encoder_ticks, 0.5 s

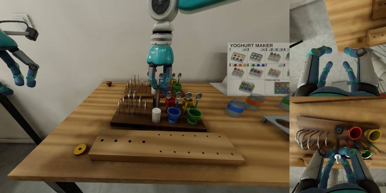R joints 90 27 -84 78 94 -79 -158, 494 -49 141, 0 0 -100, -70 -71 0, 10, tips 0 -11 122, 11 0 122, 0 12 122, -12 0 123. L joints 90 81 -91 123 -82 74 -2, 384 311 190, 0 0 -100, 50 -87 0, 44, tips 0 28 123, 28 0 123, 0 -28 123, -29 0 123. Torso joints 447. Base. Head 0 30. Camera 167 0 284, 86 0 -50, 0 -100 0
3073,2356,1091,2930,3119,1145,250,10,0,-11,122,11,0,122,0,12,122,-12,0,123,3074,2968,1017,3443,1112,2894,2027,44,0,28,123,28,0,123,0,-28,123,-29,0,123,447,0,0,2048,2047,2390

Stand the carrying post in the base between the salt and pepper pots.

3065,2352,1087,2926,3112,1151,249,0,0,-1,117,-5,-1,113,0,0,116,4,-1,113,3075,2968,1017,3443,1113,2894,2027,43,0,29,123,28,0,123,0,-29,123,-29,0,123,447,0,0,2048,2047,2390
